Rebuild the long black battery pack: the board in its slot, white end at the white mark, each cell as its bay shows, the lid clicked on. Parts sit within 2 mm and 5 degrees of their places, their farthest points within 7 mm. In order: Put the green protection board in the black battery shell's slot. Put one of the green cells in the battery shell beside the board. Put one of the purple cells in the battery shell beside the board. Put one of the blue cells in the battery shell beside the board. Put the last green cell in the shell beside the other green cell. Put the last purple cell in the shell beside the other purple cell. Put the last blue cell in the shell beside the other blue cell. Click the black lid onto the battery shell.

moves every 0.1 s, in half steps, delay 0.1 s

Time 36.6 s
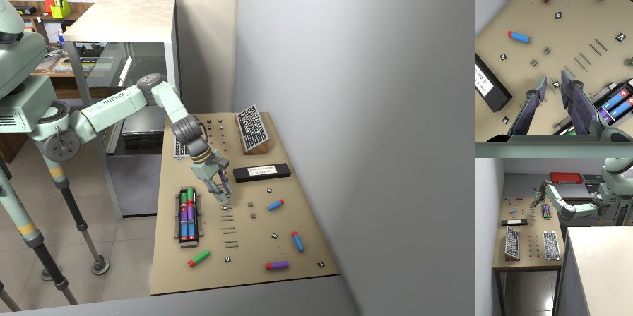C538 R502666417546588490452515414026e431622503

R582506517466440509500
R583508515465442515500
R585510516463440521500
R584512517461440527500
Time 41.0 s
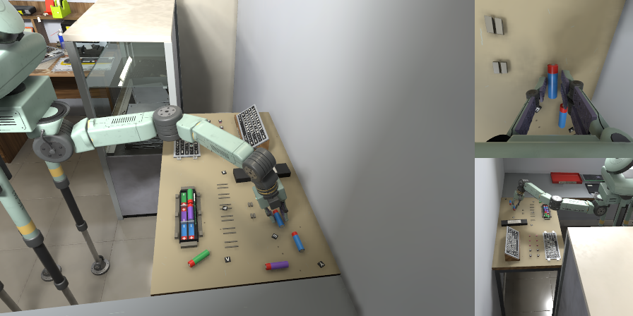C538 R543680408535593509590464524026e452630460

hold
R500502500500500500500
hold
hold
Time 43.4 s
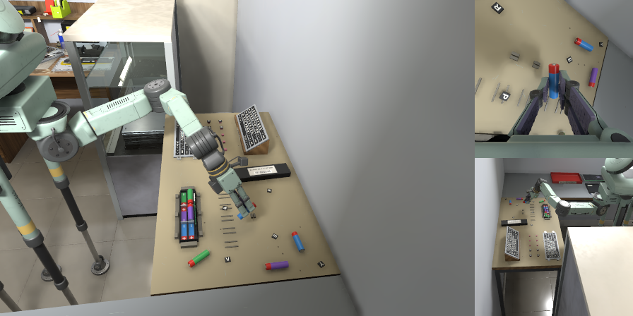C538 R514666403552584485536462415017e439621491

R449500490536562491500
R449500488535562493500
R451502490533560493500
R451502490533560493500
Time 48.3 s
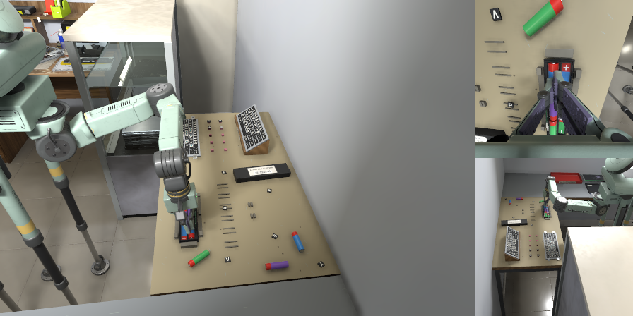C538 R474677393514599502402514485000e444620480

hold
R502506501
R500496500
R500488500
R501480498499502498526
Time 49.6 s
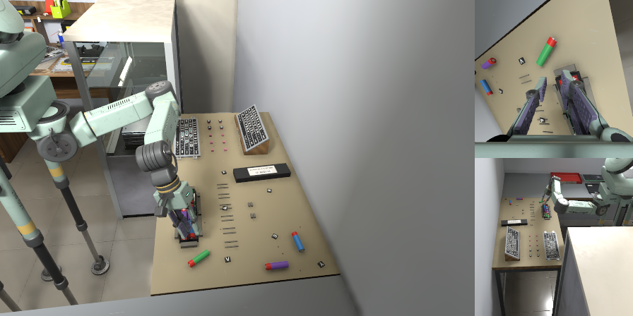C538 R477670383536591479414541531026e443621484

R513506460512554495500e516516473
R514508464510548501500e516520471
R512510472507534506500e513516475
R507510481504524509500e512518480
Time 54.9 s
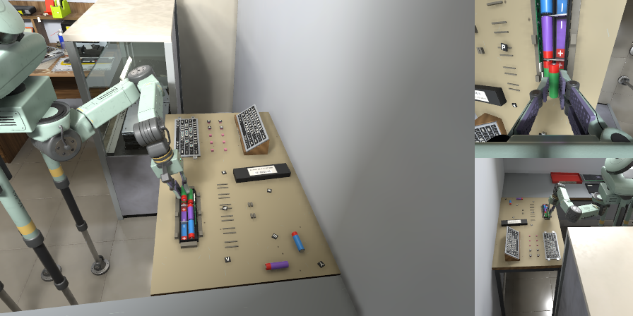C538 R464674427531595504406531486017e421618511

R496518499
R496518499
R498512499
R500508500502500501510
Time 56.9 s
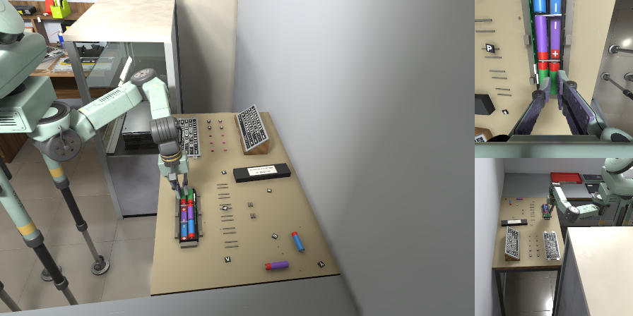C538 R464674427514599502402514486011e423620510

hold
hold
hold
R500508500
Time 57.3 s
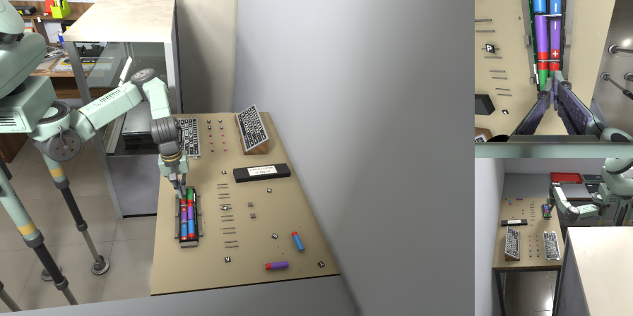C538 R464674427514599502402514486000e423620510

R500514500
R500518500
R500518500
R500518500
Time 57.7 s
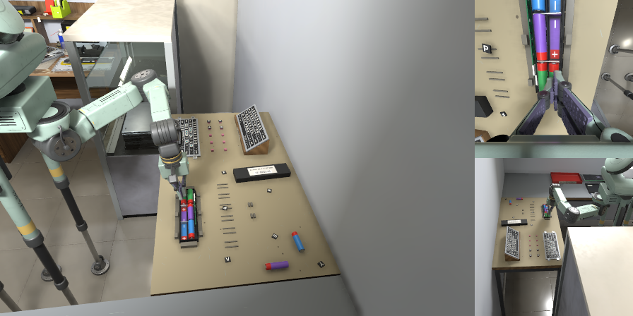C538 R464677427514599502402514486000e424622510

R500518500
R500520500
hold
hold
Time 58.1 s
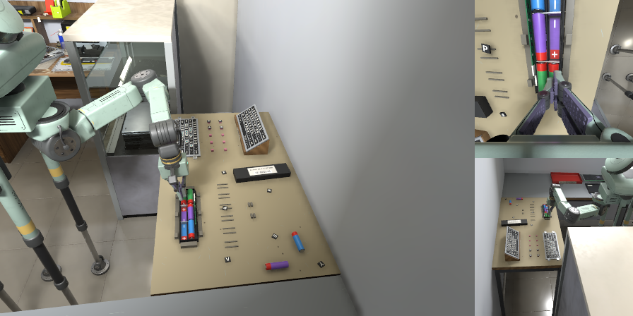C538 R464677427515599502402515486000e424622510

R500508500
R500496500
R500488500
R502480499499498498526
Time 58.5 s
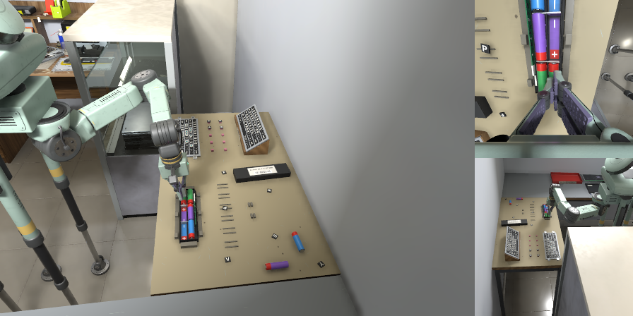C538 R464677427514599502402514486000e424621510

R510472493494492490500
R523468486488484484500
R540466476483472481500
R555466466478462481500
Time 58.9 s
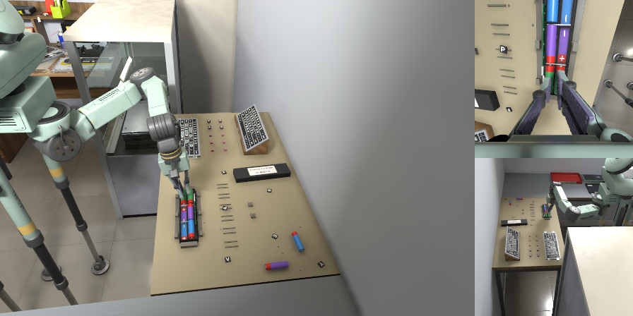C538 R467671425521598498405520477014e423619510

R571470455475458485500
R581474450475454493500
R579482454476452506500
R572486458477454516500
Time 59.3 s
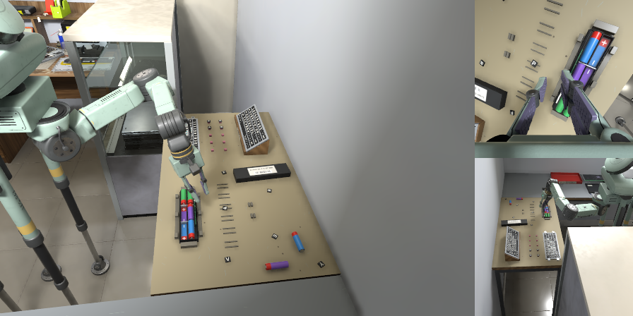C538 R482665416530595490419520446026e427618505

R562492465481456524500
R549494472486462527500
R535498481489474526500
R522500489492486521500
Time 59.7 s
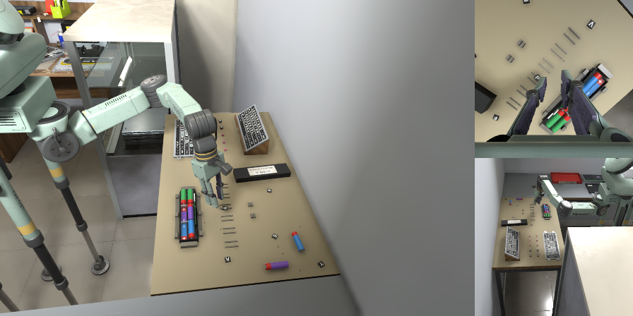C538 R494663409517597485437499422026e436619495

R511502497496494513500
hold
hold
hold
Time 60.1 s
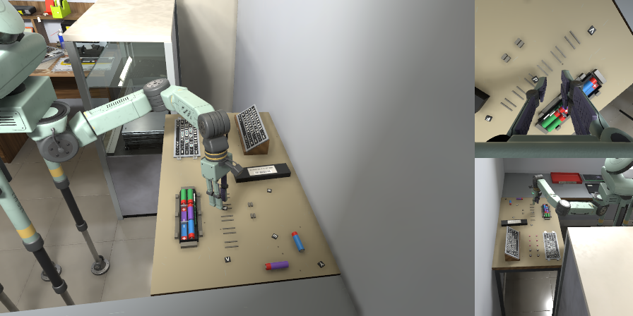C538 R496663408509598483441492420026e439621490

B501498500
B503490500
R501500498 B507481500
B510472500
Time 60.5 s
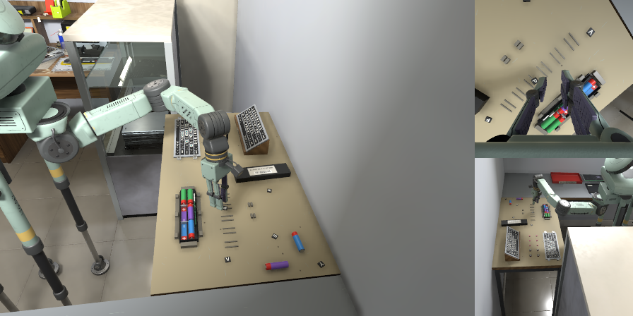C538 R498663405510598483441492420026e441621487

B511467500
B511467500
B510471500
B507479500
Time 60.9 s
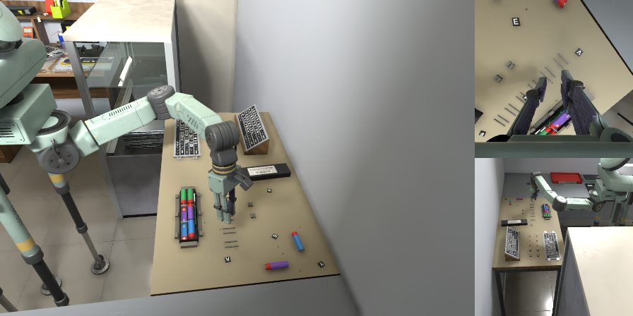C538 R504663391509598483440492420026e447620474

B504489500
hold
hold
hold
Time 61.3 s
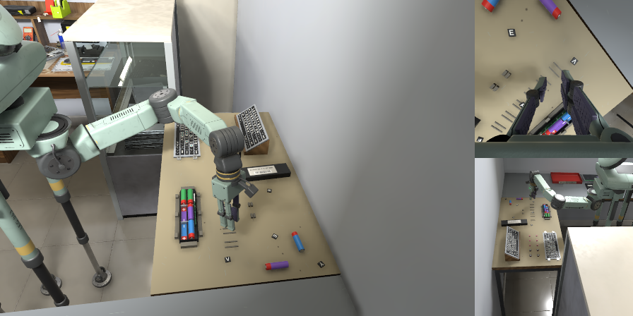C538 R505663389509598483441492420026e448620471

hold
hold
hold
R507502496497494495500
R515504490497486489500
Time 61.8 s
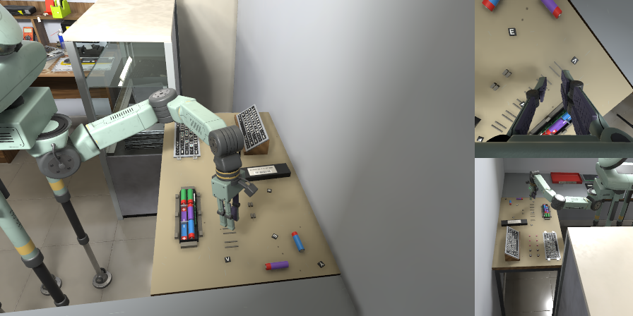C538 R505663389509598483441492420026e448620472

R530506481494474486500
R544508471488464484500
R563514460482456489500
R578518451480450498500
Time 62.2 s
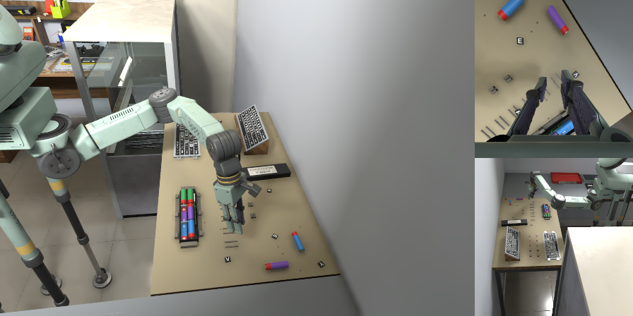C538 R511664385521596481454493411026e449620471

R587520448476448512500
R585522449475450522500
R572522460477456531500
R559524469478464533500
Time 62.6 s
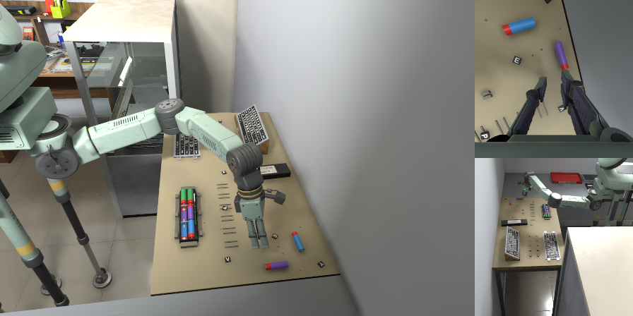C538 R530669374521594473494474404026e457626454

R539520480483476531500
R522516489487486523500
R510508494492492512500
hold
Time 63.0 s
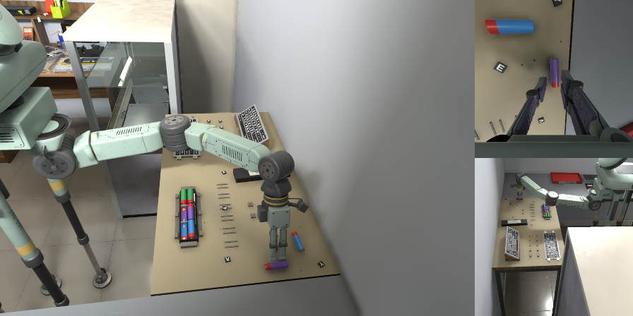C538 R537673370506594465515465408026e461631444

R501498498500500500500
hold
R500500500
R500502500
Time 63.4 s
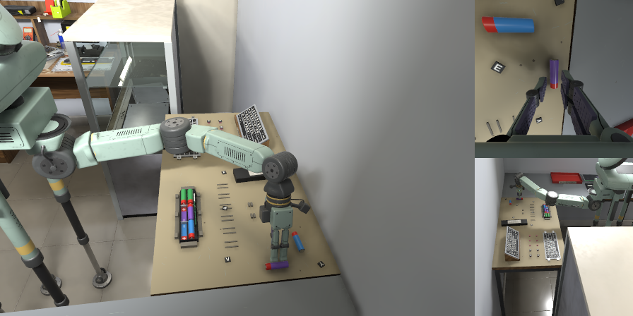C538 R537673370506593465516464408026e461631443

R502508499
R504514493
R503524488
R502528486
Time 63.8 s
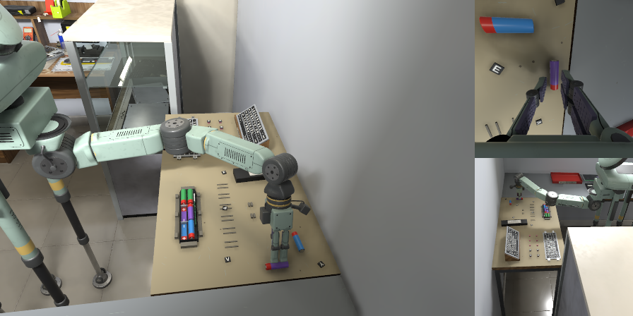C538 R537674370506593465516464408026e461631443

R501528490
R502522492
R501512496
R501504498
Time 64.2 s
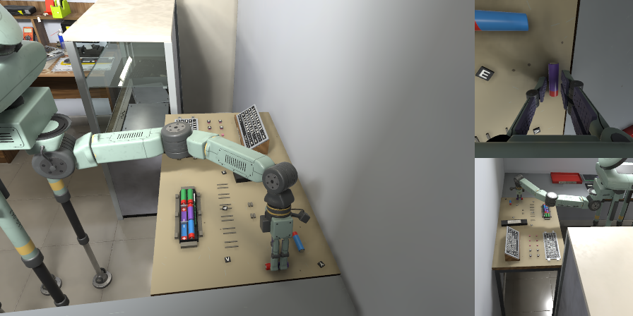C538 R538680367506593465516464408026e462634441

hold
R501502498498500499474
hold
hold
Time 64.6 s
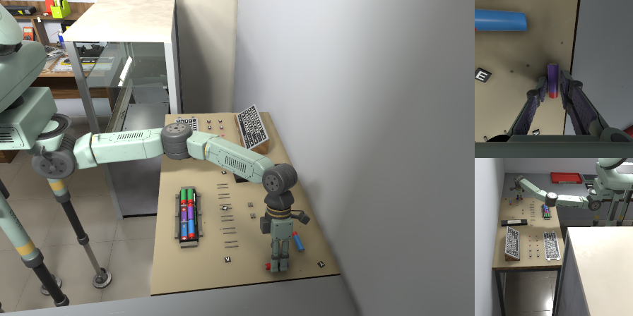C538 R538680367506593464516464408022e462634441

hold
hold
hold
hold
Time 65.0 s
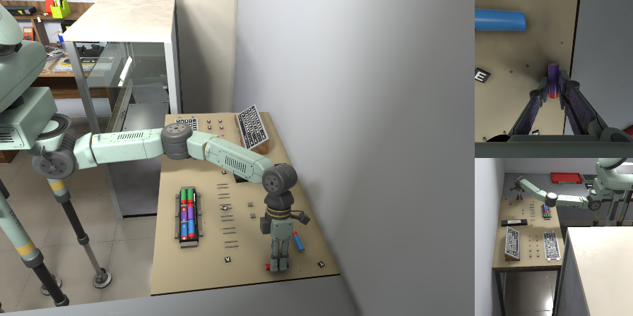C538 R538680367506593464516464408017e462635441

hold
R499490502
R498480501
R493462504504504495500
R483450510506508487500
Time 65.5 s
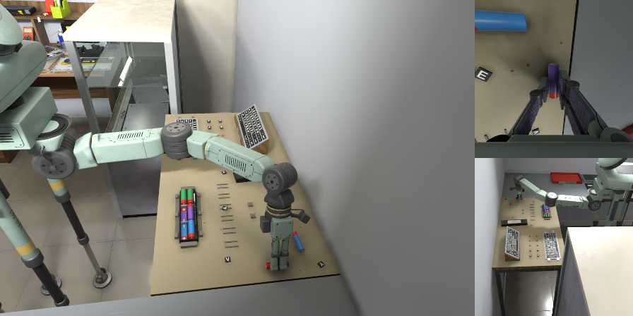C538 R538678367506593464516464408017e461634442

R460448524513516475500
R433456539519526462500
R406466555527540456500
R390476565531548455500e440460616
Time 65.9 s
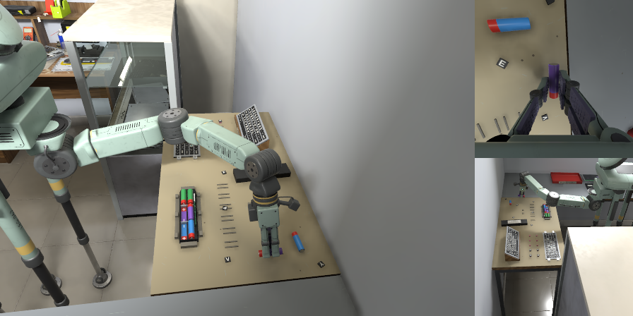C538 R530669372520594471499471404017e457626455

R385486570535554458500e432462608
R385492570537554465500e427462598
R384498571539556473500
R384504571538556482500
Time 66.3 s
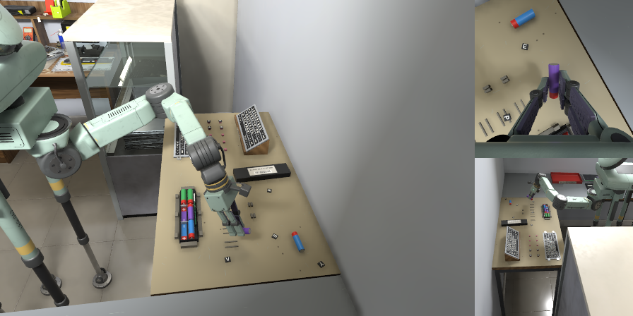C538 R503665387542589483455505411017e439615482

R389510571536556489500
R393514570538558496500
R406518561539558503500
R421522551538556506500
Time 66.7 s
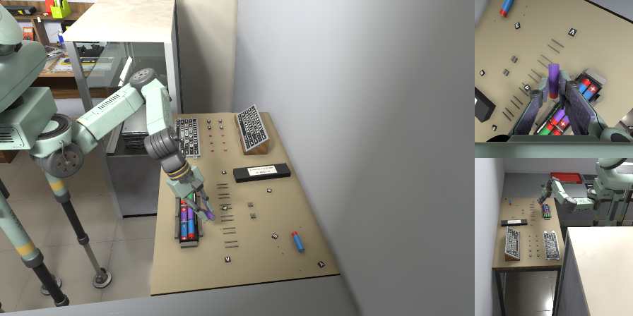C538 R481667402544589489425530440017e424612495

R437524540537554510500
R454524531534546514500
R472520517529532514500
R485516508523518513500e528502481
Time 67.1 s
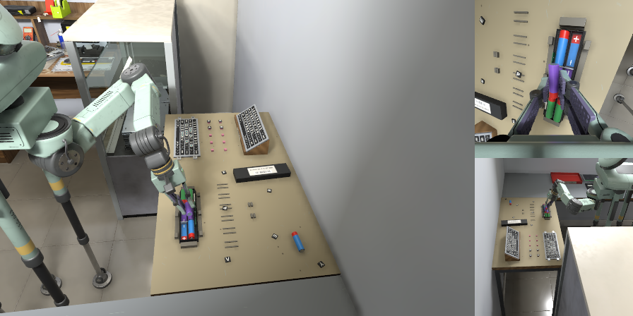C538 R468672409535594498408534478017e421610496

R493508502514508508500e527512487
hold
hold
hold
